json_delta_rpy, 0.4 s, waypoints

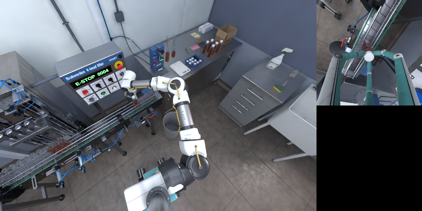R 712 -84 1075, 14 3 -99, 97 21 14, 30, tips 0 -21 200, 18 10 200, -19 11 200. Base. Camera 41 -33 1998, 47 -20 -86, -40 -91 0

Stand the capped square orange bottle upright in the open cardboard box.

{"arm": {"position": {"x": 0.1, "y": 0.3, "z": 0.6}, "grip": 0.07, "thumb": {"thumb_x": 0.0, "thumb_y": 22.5, "thumb_z": -8.4}, "index": {"index_x": -25.9, "index_y": -15.7, "index_z": -11.0}, "middle": {"middle_x": 27.4, "middle_y": -16.1, "middle_z": -11.4}}}
